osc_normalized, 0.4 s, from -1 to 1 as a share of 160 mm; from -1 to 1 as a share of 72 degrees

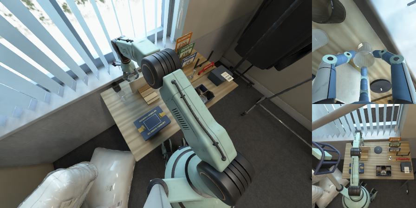R 549 349 74, -2 -1 -100, 77 -64 -1, 48, tips 0 -31 147, 28 16 146, -28 16 147. Base. Camera 35 206 690, 42 -3 -91, -7 -100 0

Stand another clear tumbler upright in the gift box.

[0.000, 0.000, 0.112, 0.000, 0.000, 0.000, 0.55, 0.000, 0.015, -0.010, -0.022, -0.010, -0.013, 0.020, -0.014, -0.016, 0.000, 0.000, 0.000]
